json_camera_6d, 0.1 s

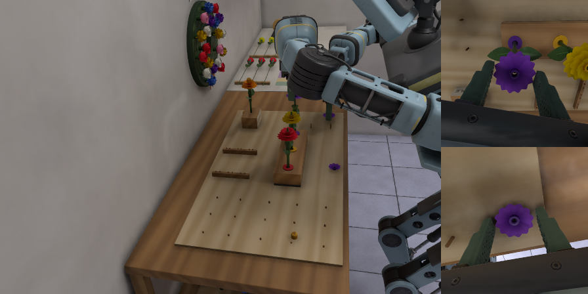R 413 -129 1492, 11 84 53, 26 -54 80, 53. L 238 -172 1252, 11 84 53, -48 51 -72, 51. Base. Camera 1545, -10 -84 -53
{"right": {"position": [0.413, -0.129, 1.492], "rotation": [-0.959, -0.054, 0.277, 0.261, -0.540, 0.800], "gripper": 0.053}, "left": {"position": [0.238, -0.172, 1.252], "rotation": [0.872, 0.175, -0.458, -0.478, 0.510, -0.715], "gripper": 0.051}, "base": [0.000, 0.000, 0.000]}

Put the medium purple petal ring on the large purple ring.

{"right": {"position": [0.413, -0.129, 1.491], "rotation": [-0.959, -0.054, 0.277, 0.262, -0.540, 0.800], "gripper": 0.053}, "left": {"position": [0.239, -0.169, 1.254], "rotation": [0.872, 0.176, -0.458, -0.478, 0.510, -0.715], "gripper": 0.051}, "base": [0.000, 0.000, 0.000]}
